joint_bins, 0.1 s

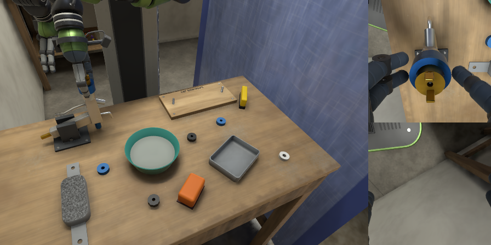R joints 0 -42 122 0 -110 0, 155 -221 106, 18 0 -98, 98 0 18, 126, tips 0 -75 146, 12 74 147, -12 74 147. L joints -49 0 103 -35 -85 -119, 394 -45 178, -2 1 -100, 97 26 -1, 49, tips 0 35 145, 12 -32 147, -12 -32 147. Torso joints 816. Camera 923 180 563, -71 6 -70, 3 100 6

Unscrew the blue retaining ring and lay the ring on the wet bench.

128 128 128 128 128 128 255 128 128 128 128 128 128 128 128 128 135 124 132 155 145 82 80 128 129 128 128 126 128 128 126 128 128
